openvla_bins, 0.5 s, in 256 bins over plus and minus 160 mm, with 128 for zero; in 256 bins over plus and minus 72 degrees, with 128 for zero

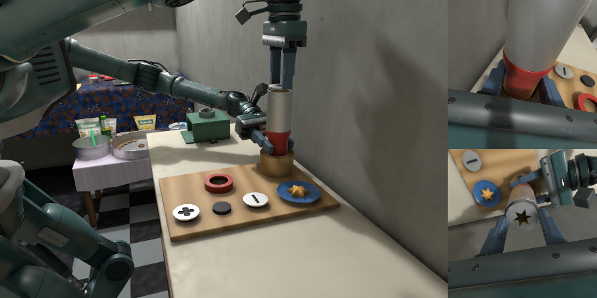R 124 -148 664, 2 92 39, -28 -37 89, 49. L 129 -9 716, 43 56 -71, -90 19 -39, 47. Base. Camera 352, -3 -92 -39

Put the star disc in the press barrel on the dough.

128 131 130 128 128 128 107 128 128 128 128 128 128 90 128 128 128
